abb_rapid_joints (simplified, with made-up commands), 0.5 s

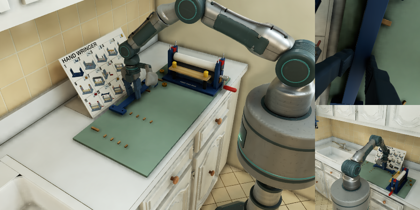R joints 18 66 69 0 52 -88, 659 -197 31, -10 4 -99, -94 33 10, 30. Torso joints 330. Base. Camera 290 936 852, 18 -78 -60, -98 -22 -2
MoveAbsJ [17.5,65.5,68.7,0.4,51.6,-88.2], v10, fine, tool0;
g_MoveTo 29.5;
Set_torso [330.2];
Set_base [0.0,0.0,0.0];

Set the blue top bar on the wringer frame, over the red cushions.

MoveAbsJ [19.7,54.0,75.3,2.1,55.6,-73.8], v300, fine, tool0;
g_MoveTo 18.0;
Set_base [0.2,0.1,0.0];
